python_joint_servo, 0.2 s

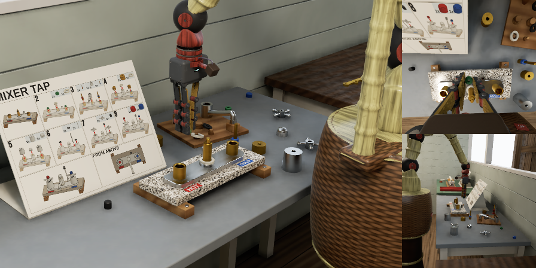R joints -36 13 35 98 -1 33 26, 446 296 150, 0 -1 -100, 18 -98 1, 19. Torso joints 290. Base. Camera -808 1242 810, 72 -57 -40, -60 -80 4
arm.servo_j([-0.623, 0.233, 0.618, 1.717, -0.017, 0.574, 0.456])
arm.gripper.move(0.019)
torso.move(0.290)
base.move(0.000, 0.000, 0.000)

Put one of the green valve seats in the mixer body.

arm.servo_j([-0.730, 0.224, 0.625, 1.731, 0.003, 0.565, 0.546])
arm.gripper.move(0.000)
